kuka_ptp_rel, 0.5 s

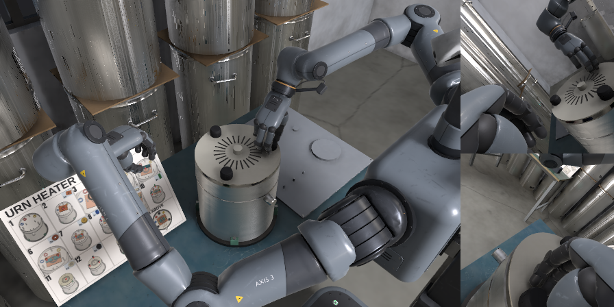R joints 91 61 -77 123 116 -50 -27, 430 32 284, 1 0 -100, -18 98 0, 37, tips 16 20 123, 26 74 124, 6 73 125, -13 40 66. L joints 26 63 17 92 116 -99 -48, 523 367 373, 10 -33 -94, -26 90 -34, 20, tips 17 -29 123, 25 -65 125, 6 -65 124, -14 -66 121. Torso joints 625. Base. Camera -51 625 991, 52 -48 -70, -67 -74 0

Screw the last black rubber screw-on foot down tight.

R: PTP_REL {A1 -4.23, A2 -14.03, A3 8.18, A4 -17.83, A5 11.77, A6 -27.40, A7 -38.13}
R: GRIP(10.3)
R: SET_thumb({thumb_x 0.9, thumb_y 3.5, thumb_z 0.1})
R: SET_index({index_x -0.1, index_y -10.3, index_z -0.7})
R: SET_middle({middle_x 0.0, middle_y -11.0, middle_z 0.0})
L: PTP_REL {A1 -0.09, A2 0.04, A3 0.10, A4 0.23, A5 0.05, A6 0.05, A7 0.14}
L: GRIP(20.1)
